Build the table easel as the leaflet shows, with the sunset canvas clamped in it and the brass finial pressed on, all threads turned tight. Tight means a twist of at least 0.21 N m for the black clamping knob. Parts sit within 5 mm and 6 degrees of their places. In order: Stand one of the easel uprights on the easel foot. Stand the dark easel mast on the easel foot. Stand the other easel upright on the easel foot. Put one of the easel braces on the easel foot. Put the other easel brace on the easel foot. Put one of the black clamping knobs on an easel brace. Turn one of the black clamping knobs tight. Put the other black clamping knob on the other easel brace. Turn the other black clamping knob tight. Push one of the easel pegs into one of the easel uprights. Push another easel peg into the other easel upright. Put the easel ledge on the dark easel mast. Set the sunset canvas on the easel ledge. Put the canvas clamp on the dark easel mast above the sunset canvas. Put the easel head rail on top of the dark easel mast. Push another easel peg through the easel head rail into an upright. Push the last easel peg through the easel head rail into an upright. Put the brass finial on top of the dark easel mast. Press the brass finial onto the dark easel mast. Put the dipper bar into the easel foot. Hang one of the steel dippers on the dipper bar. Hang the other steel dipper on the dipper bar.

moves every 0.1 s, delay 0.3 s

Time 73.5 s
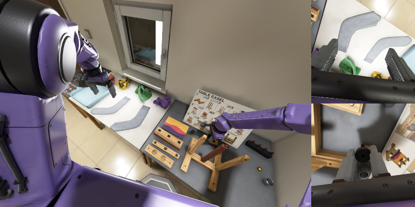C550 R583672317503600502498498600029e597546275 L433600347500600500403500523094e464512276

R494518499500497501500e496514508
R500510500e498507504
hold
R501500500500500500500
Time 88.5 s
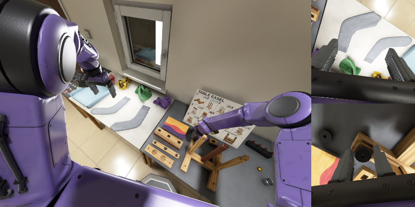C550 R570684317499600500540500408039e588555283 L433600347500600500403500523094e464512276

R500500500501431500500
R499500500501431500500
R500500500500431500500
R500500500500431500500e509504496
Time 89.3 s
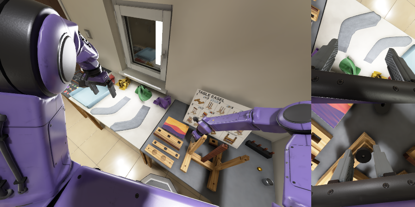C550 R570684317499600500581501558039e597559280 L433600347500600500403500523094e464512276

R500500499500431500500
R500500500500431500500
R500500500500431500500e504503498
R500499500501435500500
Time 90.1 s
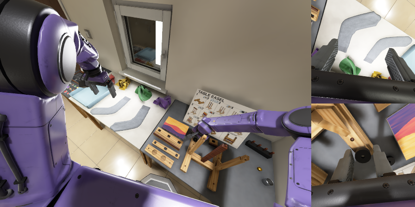C550 R570684317499600500433499575039e601562278 L433600347500600500403500523094e464512276

hold
R500500500500525500461e498498501
R501500500500549500500
R501500500500565500500e496497502
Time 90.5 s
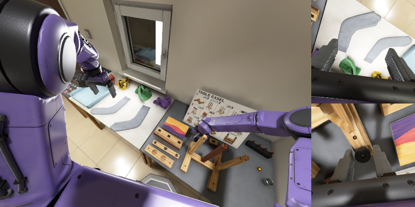C550 R570684317499600500430500571039e601562278 L433600347500600500403500523094e464512276

R500500500499568500500
R500500500499568500500e494496503
R500500500499568500500
R500500500499568500500
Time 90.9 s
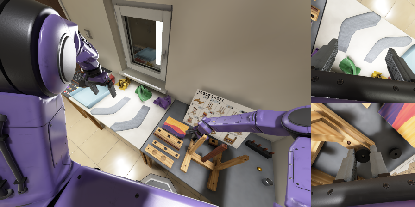C550 R570685317499600500493500600028e600561279 L433600347500600500403500523094e464512276

R500500500499569500500e493496503
R500500500499568500500
R500500500499568500500
R500500500499568500500
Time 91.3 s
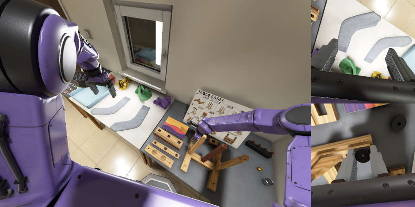C550 R570685317499600500580500561028e598560280 L433600347500600500403500523094e464512276

R500500500499568500500e491496504
R500500500499568501500
R500500500500568500500e487494505
R500500500500568500500
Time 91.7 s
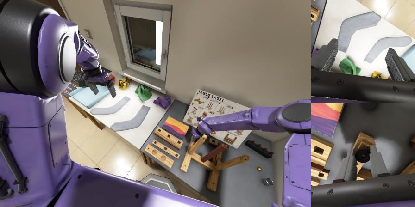C550 R570685317500600500599500489028e595558281 L433600347500600500403500523094e464512276

R500500500500568500500e484492505
R500500500499568500500
R500500500499568500500e481494506
R500500500499568500500
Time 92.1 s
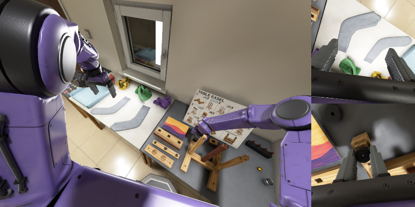C550 R570685317499600500546500411028e590556283 L433600347500600500403500523094e464512276

R500500500499568500500
R500500500499568500500
R500500500499564500500
R500500500499544500500
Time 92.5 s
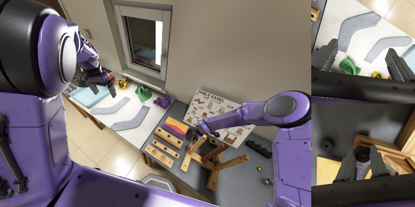C550 R570685317499600500471500404028e583553285 L433600347500600500403500523094e464512276

R500500500499521500500
hold
hold
hold
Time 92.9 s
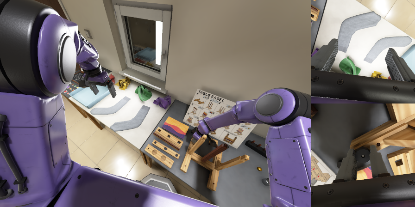C550 R570685317499600501422500438028e578552286 L433600347500600500403500523094e464512276

R500500500500475500511
R500500500500451500500e514503497
R500500500500435500500
R500500499500433500500
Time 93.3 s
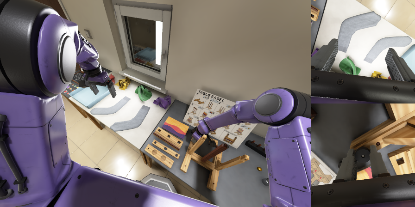C550 R570685317500600500426500432028e579552286 L433600347500600500403500523094e464512276

R500500499500432500500e519506495
R500500500500432500500
R500500500501432500500
R500500500501432500500e516507495
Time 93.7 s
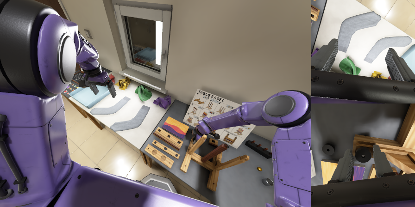C550 R570685317499600500502500400039e586554284 L433600347500600500403500523094e464512276

R500501499500432500500
R500500500500432500500
R500500500501432500500e511506496
R500500500501432500500
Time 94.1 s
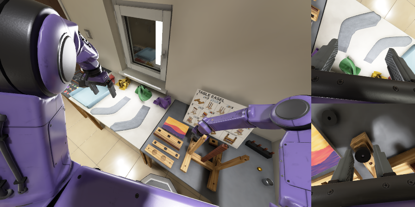C550 R570685317499600500578500438039e592557282 L433600347500600500403500523094e464512276

R500500500500432500500
R500500500500433500500e509505496
R500500500500432501500
R500500500501432501500e505504498
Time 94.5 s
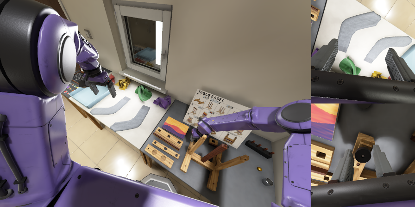C550 R570685317500600500598500520039e597559281 L433600347500600500403500523094e464512276

R500500500501432500500
R500500500501432500500
R500500500500432500500
R500500500500432500500
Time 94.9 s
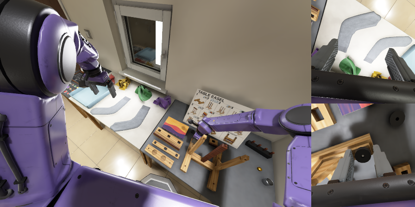C550 R570685317499600500547500588039e599560280 L433600347500600500403500523094e464512276

R500499500501432500500e502501499
R500499500501436500500
R500500500500456500500
hold
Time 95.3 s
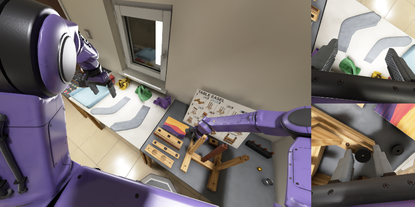C550 R570685317499600500463500593039e601562279 L433600347500600500403500523094e464512276

R500500500500495500500
hold
hold
R500500499500525500461
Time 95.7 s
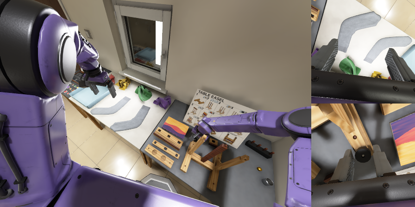C550 R570685317499600500430500572039e601562278 L433600347500600500403500523094e464512276

R500500499499550500500e498499501
R500500499499566500500
R500500499499568500500e495495502
R500500499499569500500
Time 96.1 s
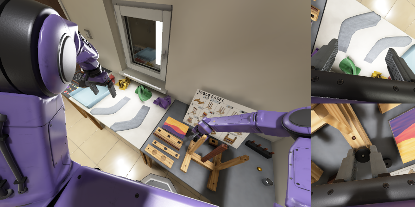C550 R570685317499600500452500588028e601562278 L433600347500600500403500523094e464512276

R500500499499569500500
R500500499499569500500
R500500499499569500500e494497503
R500500499499570500500
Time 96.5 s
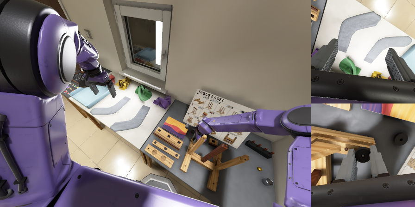C550 R570685317499600500538500593028e600561279 L433600347500600500403500523094e464512276

R500500499499570500500e491495504
R500500500498569500500
R500500500499569500500e490494504
R500500500499569500500
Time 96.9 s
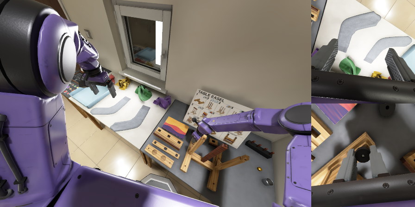C550 R570685317499600501596500529028e597559280 L433600347500600500403500523094e464512276

R500500500500569500500e488494505
R500500500499569500500
R500500500499569500500e485493505
R500500499499569500500
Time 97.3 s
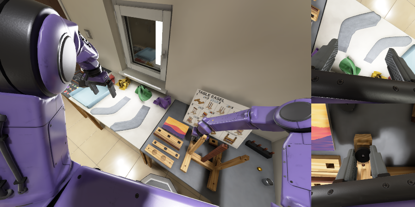C550 R570685317499600500576501435028e593557282 L433600347500600500403500523094e464512276

R500500499499569500500
R501500499499569500500
R501500499499569500500e479494506
R501500499499569499500
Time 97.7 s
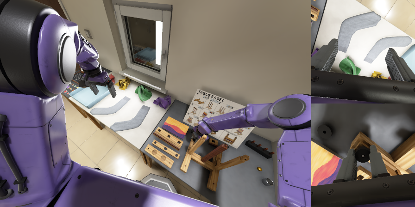C550 R570685317499600500509500400028e588555283 L433600347500600500403500523094e464512276

R500500499499565499500
R500500499499544500500
R500500499499521500500
hold
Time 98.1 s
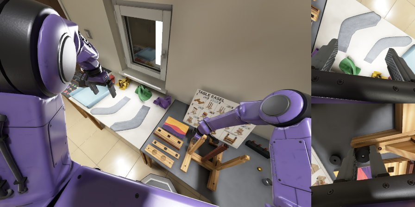C550 R570685317499600501429500429027e580553286 L433600347500600500403500523094e464512276

hold
hold
R500500499499475500512
R500500499499451500500
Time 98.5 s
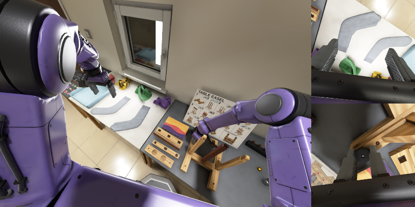C550 R570685317499600501417500444027e579552286 L433600347500600500403500523094e464512276

R500500499500434500500
R500500500500431500500
R500500500500431500500e518506495
R500500501501431500500
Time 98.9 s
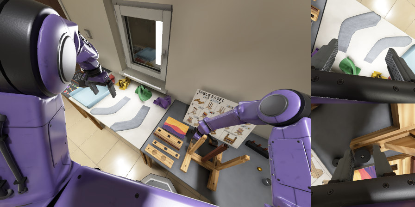C550 R570685317499600500464500407039e583553285 L433600347500600500403500523094e464512276

R500500500501431500500
R499500500501431500500
R500500499500432500500e514506495
R500500500500432500500
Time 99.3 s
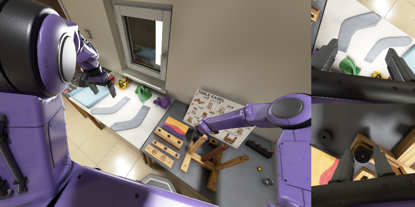C550 R570685317499600500540500408039e590556283 L433600347500600500403500523094e464512276

R500500500501431500500
R500500500501431500500e508505497
R500500500501431500500
R500500500500431500500
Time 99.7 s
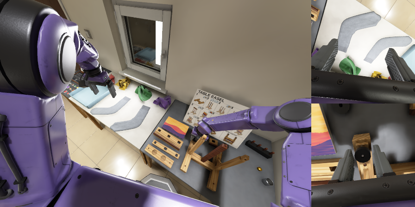C550 R570685317499600500596501473039e595558281 L433600347500600500403500523094e464512276

R500500500500431500500
R500500500500431500500e506503497
R500500500501431501500
R500500500501431501500
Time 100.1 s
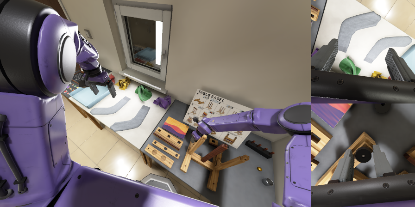C550 R570685317500600500582500558039e598560280 L433600347500600500403500523094e464512276

R500500500501431500500e504502498
R500500500500431500500
R500499500500431500500
R500500500500435500500
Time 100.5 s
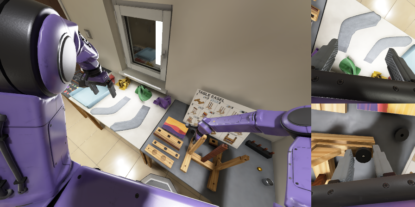C550 R570685317499600500507500600039e601562279 L433600347500600500403500523094e464512276

R500500500501456500500e501499499
R500500499500479500500
hold
hold
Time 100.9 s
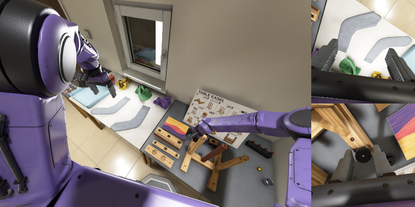C550 R570685317499600500434499575039e601563278 L433600347500600500403500523094e464512276

hold
R500500501500525500461
R500500501500549500500
R499500501500566500500e496498502
